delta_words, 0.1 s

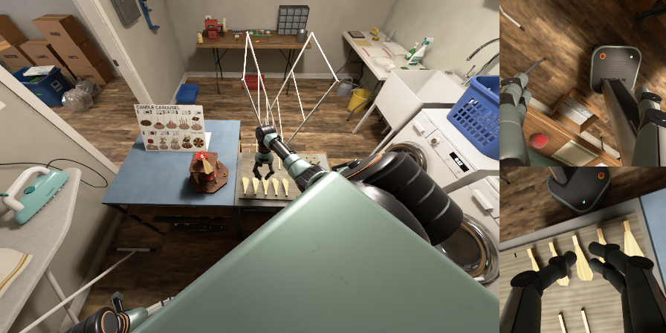R 69 734 447, 0 92 -40, -96 11 25, 14, tips 0 -16 146, 12 15 147, -12 15 147. L -309 673 -91, -4 100 -2, 81 4 59, 126, tips 0 75 145, 12 -74 147, -12 -74 147. Base. Camera 1684, 0 82 57, 100 0 0

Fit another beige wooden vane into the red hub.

R right 49 down 22 near 14 tipnear 2 ccw 14 tipleft 7 open 1t500500500i500500500m500500500 L right 0 B500500500
